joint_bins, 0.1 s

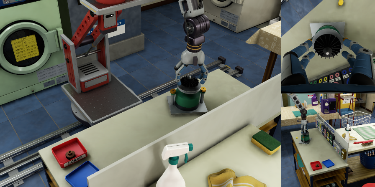R joints -3 59 92 0 29 -57, 780 31 147, 0 0 -100, 50 87 0, 82, tips 19 -50 147, 18 48 147, -18 48 147, -18 -49 147. Torso joints 565. Base. Camera 1548 -766 911, -65 45 -61, 57 82 0

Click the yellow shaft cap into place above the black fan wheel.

128 127 128 128 128 128 167 128 128 128 128 128 128 128 128 128 128 128 128 128 128 128 128
